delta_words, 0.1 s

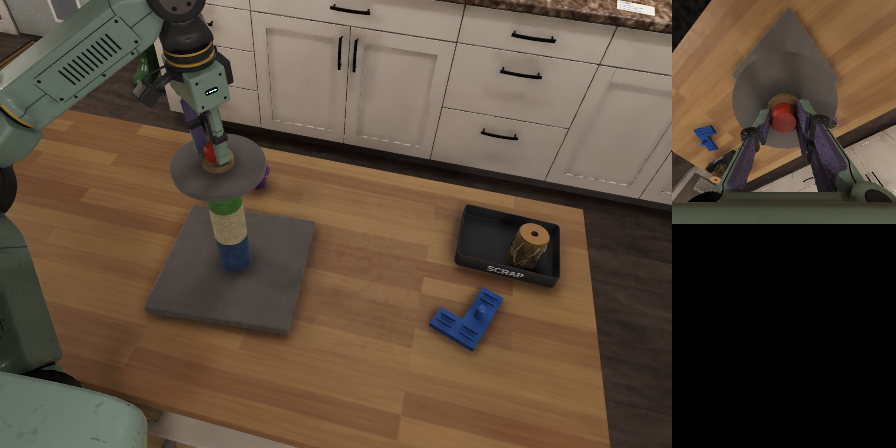R -170 498 605, 5 100 2, -62 2 78, 33. Base. Camera 806, 3 74 67, 100 -4 0

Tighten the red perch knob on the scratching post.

R right 0 tipnear 1 ccw 25 open 9 B500500500
